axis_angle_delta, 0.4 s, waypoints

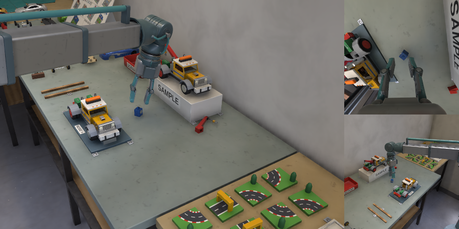R 513 -570 64, 3 25 -97, -8 -96 -25, 34. Base. Camera -474 -401 620, 82 -23 -53, -26 -96 1

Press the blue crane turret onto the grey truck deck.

position: 0.4 0.1 0.1; rotation: -0.18 0.49 -0.85 37.3
base: 0.0 0.0 0.0
